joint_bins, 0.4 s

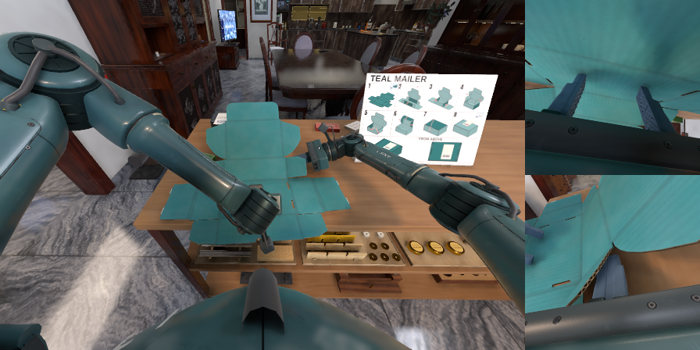R joints 68 31 -74 53 -37 67 -90, 595 -92 850, 2 94 -35, 100 -2 0, 0. L joints 110 7 -123 122 -128 77 -51, 432 18 838, 69 4 -72, -5 100 0, 70. Torso joints 289. Base. Head 0 42. Camera 112 0 1224, 75 0 -67, 0 -100 0

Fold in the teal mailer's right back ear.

135 134 124 141 132 141 130 0 128 128 128 128 128 128 128 161 128 128 128 128 128 128
